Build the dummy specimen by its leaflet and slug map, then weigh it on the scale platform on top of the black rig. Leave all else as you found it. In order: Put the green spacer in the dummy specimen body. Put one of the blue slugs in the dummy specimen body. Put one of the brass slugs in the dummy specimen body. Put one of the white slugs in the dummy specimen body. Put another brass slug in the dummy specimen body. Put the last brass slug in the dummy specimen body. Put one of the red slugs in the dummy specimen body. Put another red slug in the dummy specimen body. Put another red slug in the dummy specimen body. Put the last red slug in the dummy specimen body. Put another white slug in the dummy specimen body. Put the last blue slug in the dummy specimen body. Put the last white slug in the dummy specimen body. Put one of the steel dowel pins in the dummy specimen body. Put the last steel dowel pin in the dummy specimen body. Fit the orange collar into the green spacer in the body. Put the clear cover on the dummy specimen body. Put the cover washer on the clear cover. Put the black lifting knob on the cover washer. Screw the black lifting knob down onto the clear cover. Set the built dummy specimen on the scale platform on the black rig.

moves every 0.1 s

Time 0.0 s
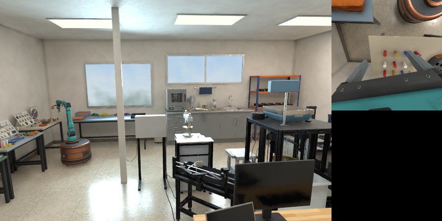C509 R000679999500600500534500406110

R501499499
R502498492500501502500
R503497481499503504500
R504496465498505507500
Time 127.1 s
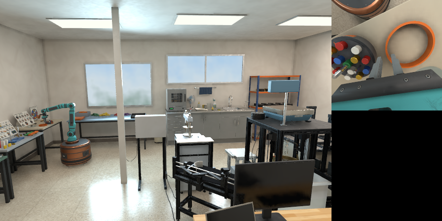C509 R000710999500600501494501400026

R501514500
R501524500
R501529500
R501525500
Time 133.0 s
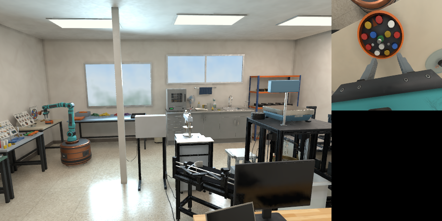C509 R000695999500600501495501400055

R463506438
R463506438
R462507438
R462506439
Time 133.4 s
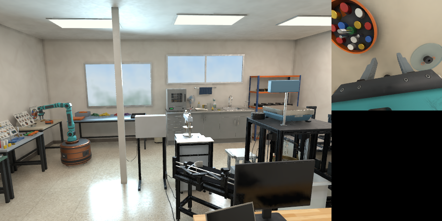C509 R000697999500600501495501400055

R462507439
R462506439
R462506438
R463506438
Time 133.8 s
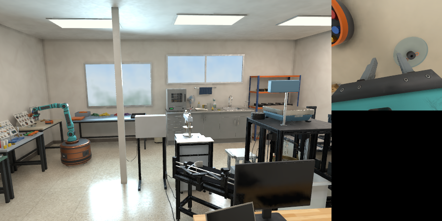C509 R000700999500600501495501400055

R463509440
R465512442
R470518451499499500500
R480523466
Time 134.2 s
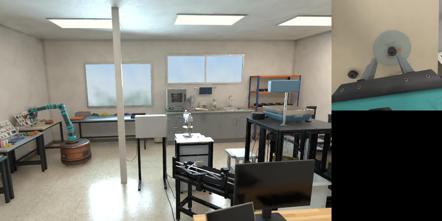C509 R000704999501600501495501400055

R489522482
R496515493
R499507498500500501500
hold
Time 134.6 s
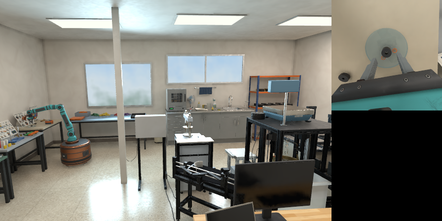C509 R000709999500600500496500400055

hold
hold
R501510501
R502520501
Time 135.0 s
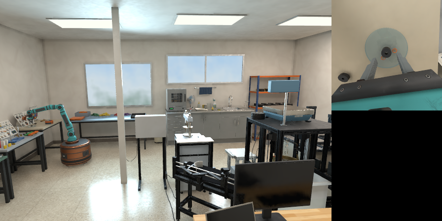C509 R000710999500600500496500400055

R502529501
R502529501
R501520500
R501511500
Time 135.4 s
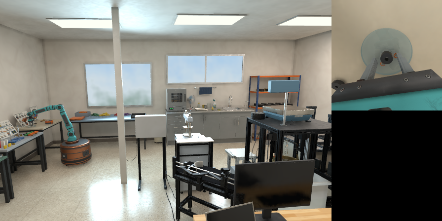C509 R000719999500600500496500400055

R501503500
R501500501500500500470
hold
hold
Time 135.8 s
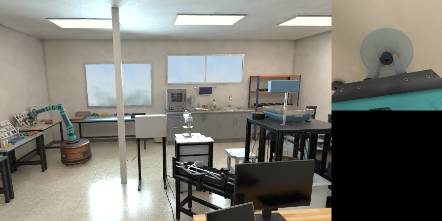C509 R000720999500600500496500400033

R501499500
R501497500
R502486501
R504473504500501500500
R512458513500504500500
